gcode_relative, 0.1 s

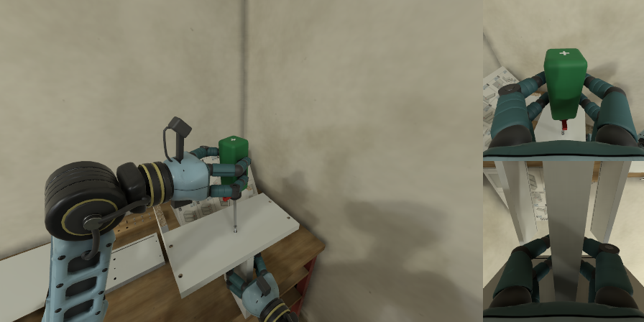R 441 -85 186, 95 32 0, -32 95 0, 10, tips 19 -12 130, 19 14 130, -19 14 131, -19 -12 130. L 444 -85 464, 47 -86 -18, -88 -48 0, 34, tips 19 25 130, 19 -26 130, -19 -25 130, -19 25 131. Base. Head -14 28. Camera 142 -23 638, 86 -21 -47, -24 -97 0

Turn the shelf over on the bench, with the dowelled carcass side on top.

T1 G91 G1 X0.0 Y0.0 Z0.0 A0.0 B0.0 C0.0 S0.0
T2 G91 G1 X0.5 Y0.3 Z-1.7 A0.0 B0.0 C0.0 S19.5
